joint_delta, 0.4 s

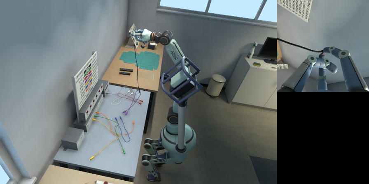R joints 6 -18 48 -13 60 10, 406 -80 762, 94 -30 -18, 17 -5 98, 18, tips 0 27 104, 12 3 144, -11 3 144. Torso joints 104. Base. Camera 212 1174 1236, 6 -79 -61, -98 -16 10

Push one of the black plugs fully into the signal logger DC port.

R500500499500500500485t500500500i488498494m512498494
